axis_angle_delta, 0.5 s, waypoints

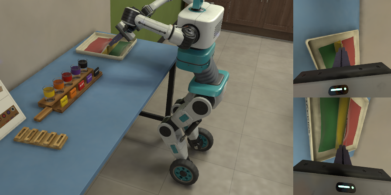R 616 -95 81, 68 10 -72, 71 11 69, 2. L 590 94 81, 69 10 -72, 71 10 69, 2. Base. Camera -410 1797 961, 33 -77 -55, -91 -42 4

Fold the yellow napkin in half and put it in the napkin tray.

right position: -2.8 -0.5 -2.7; rotation: -0.08 -0.87 -0.49 0.8; gripper: 0.0
left position: -2.9 -0.4 -2.6; rotation: 0.41 -0.77 0.50 0.8; gripper: 0.0
base: 0.0 0.0 0.0
